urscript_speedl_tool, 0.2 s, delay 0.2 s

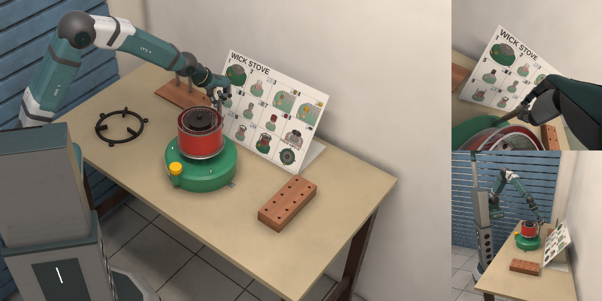R -22 1195 1448, 3 100 1, 88 -4 47, 3, tips 13 34 125, 17 58 126, 7 45 70. Base. Camera 1427, 0 70 71, 100 0 0

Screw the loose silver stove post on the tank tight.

speedl(in_tool([0.000, 0.000, 0.000, 0.00, 0.00, 0.00]), a=5)
rq_move(228)
set_thumb([-0.015, -0.009, -0.002])
set_index([0.010, 0.006, 0.001])
set_middle([0.000, 0.000, 0.000])
set_base([0.000, 0.000, 0.00])
